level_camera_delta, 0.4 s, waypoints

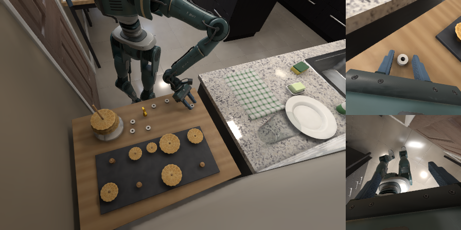R -488 394 797, 0 100 0, -88 0 47, 110. L 159 736 473, 66 64 -40, -52 1 -85, 42. Base. Camera 758, 6 88 48, 100 -7 0

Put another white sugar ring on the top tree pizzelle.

R500500500 L500504500500500500479 B500500500
